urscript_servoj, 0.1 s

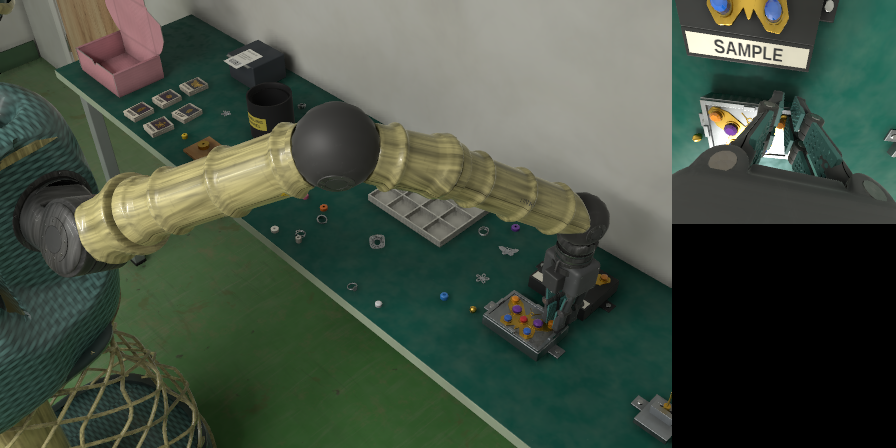R joints 152 51 -23 79 -34 -55 -12, 594 -849 846, -1 0 -100, -29 -96 0, 12. Torso joints 523. Camera -354 -1189 1923, 55 51 -66, 65 -76 -5
servoj([2.6476, 0.8970, -0.3978, 1.3729, -0.5908, -0.9573, -0.2021])
rq_move(227)
set_torso([0.523])

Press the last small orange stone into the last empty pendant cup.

servoj([2.6320, 0.9183, -0.3802, 1.3717, -0.6076, -0.9449, -0.1905])
rq_move(255)
